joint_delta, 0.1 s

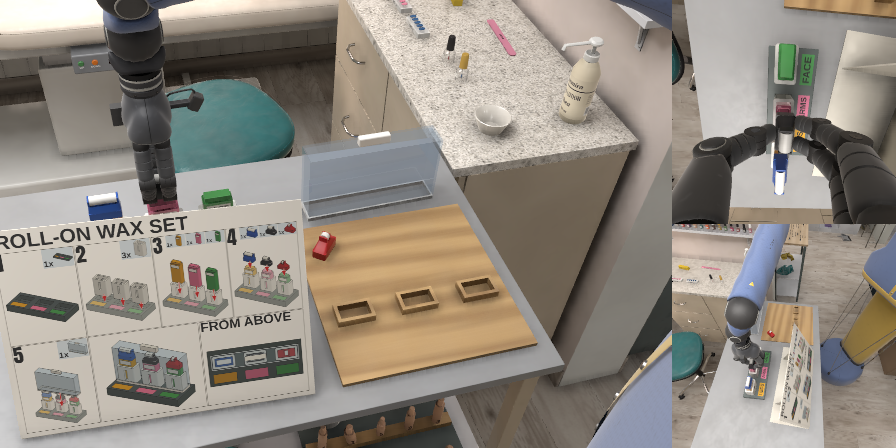R joints 98 3 -120 63 -66 21 1, 923 53 1035, -3 2 -100, -87 48 3, 18, tips 0 -20 175, 15 21 178, -15 21 178. Torso joints 876. Base. Camera 119 511 1831, 48 -53 -70, -71 -71 5

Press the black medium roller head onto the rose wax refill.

R498500500498499502498485t500538479i500467484m500467484 B500500500
